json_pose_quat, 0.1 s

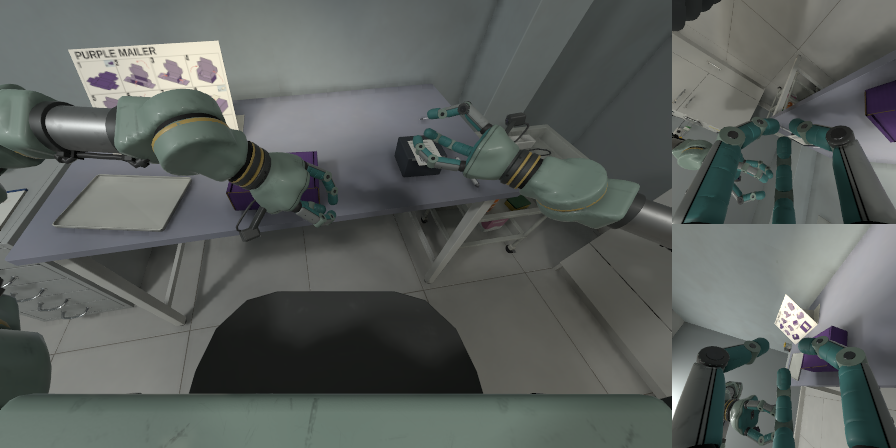R 522 -176 1018, 66 75 1, -12 12 -99, 39, tips 0 -28 146, 24 14 146, -24 13 146. L 394 17 945, 22 -60 -77, 28 79 -54, 14, tips 0 15 147, 13 -7 147, -13 -8 147. Base. Head 0 53. Camera 99 -1 1289, 60 0 -80, 0 -100 0
{"right": {"position": [0.522, -0.176, 1.018], "rotation": [0.684, -0.636, 0.303, -0.191], "gripper": 0.039, "thumb": [0.000, -0.028, 0.146], "index": [0.024, 0.014, 0.146], "middle": [-0.024, 0.013, 0.146]}, "left": {"position": [0.394, 0.017, 0.945], "rotation": [0.149, 0.101, 0.935, -0.306], "gripper": 0.014, "thumb": [0.000, 0.015, 0.147], "index": [0.013, -0.007, 0.147], "middle": [-0.013, -0.008, 0.147]}, "base": [0.000, 0.000, 0.000], "head": [0.000, 0.925]}

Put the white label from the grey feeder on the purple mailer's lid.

{"right": {"position": [0.557, -0.199, 0.991], "rotation": [0.659, -0.594, 0.384, -0.256], "index": [0.024, 0.014, 0.147], "middle": [-0.024, 0.014, 0.146]}, "left": {"position": [0.393, 0.016, 0.945], "middle": [-0.013, -0.007, 0.147]}}
